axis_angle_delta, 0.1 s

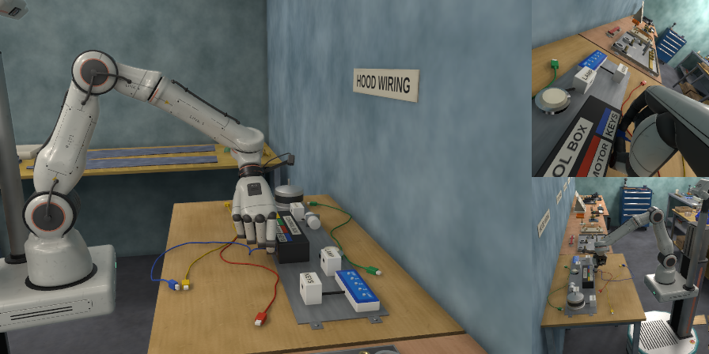R 571 -158 20, 10 -2 -99, -24 -97 -1, 3, tips 23 48 154, 26 81 156, 9 64 89, -14 61 80, -31 60 72. Base. Camera 251 -1172 483, 29 93 -24, 95 -30 -2

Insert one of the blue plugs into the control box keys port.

position: 0.8 -0.2 0.1; rotation: 0.67 -0.13 0.73 0.3; gripper: 0.0; thumb: 0.4 1.9 -0.9; index: 0.3 -1.6 -0.9; middle: 0.0 0.0 0.0; ring: 0.0 0.0 0.0; little: 0.1 0.0 0.0
base: 0.0 0.0 0.0
